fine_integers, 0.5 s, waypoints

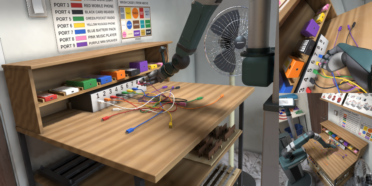R 124 727 871, -48 83 -29, 81 29 -50, 0, tips 16 40 124, 24 52 124, 7 57 125. Base. Camera -791 2 1117, 75 61 -25, 61 -78 -8
12436,72708,87077,-13479,-13065,-3416,9,1553,3956,12373,2363,5221,12406,653,5708,12495,0,0,0

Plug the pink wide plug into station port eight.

19274,75085,83462,-16404,-7497,-2257,0,1441,5429,11805,2253,4828,12333,538,4608,11997,-27,0,-1
